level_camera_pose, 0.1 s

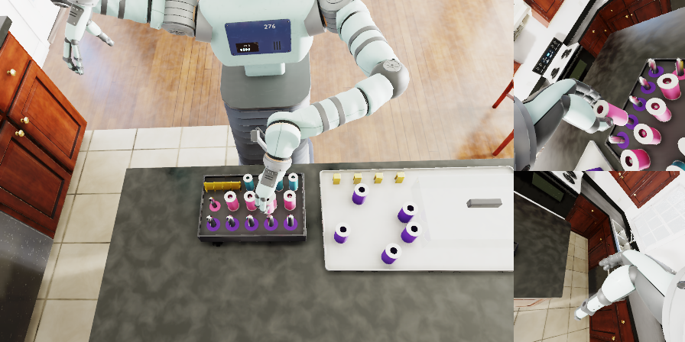R -429 580 633, 0 100 0, -58 0 -82, 81, tips 13 -10 103, 18 89 104, 3 90 105. L -58 862 384, 0 100 -1, 41 0 91, 26, tips 13 -21 104, 18 -60 105, 4 -59 105. Base. Camera 1046, -8 88 47, 100 10 0
R393645408500600500442500418081t500500500i500500500m500500500 L486716346500600499541500591026t500500500i500500500m500500500 B500500500

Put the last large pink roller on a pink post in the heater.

L473716350500600500550500587012t501488497i499509498m500503498
